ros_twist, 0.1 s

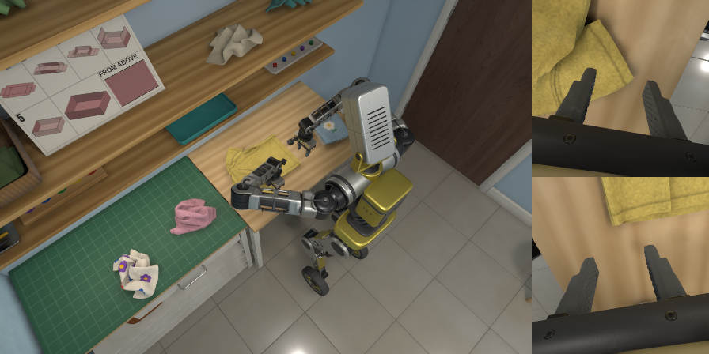R 412 -52 867, 1 -1 -100, 100 0 1, 49. L 364 193 836, 0 0 -100, -100 0 0, 50. Base. Camera -242 702 2303, 40 -31 -86, -64 -77 -3

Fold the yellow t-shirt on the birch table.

right_twist: {linear: {x: -0.004, y: 0.085, z: -0.160}, angular: {x: 0.37, y: 0.03, z: 0.00}}
right_gripper: {position: 0.049}
left_twist: {linear: {x: 0.001, y: 0.009, z: -0.086}, angular: {x: -0.41, y: -0.01, z: 0.00}}
left_gripper: {position: 0.050}
cmd_vel: {linear: {x: 0.000, y: 0.000}, angular: {z: 0.00}}
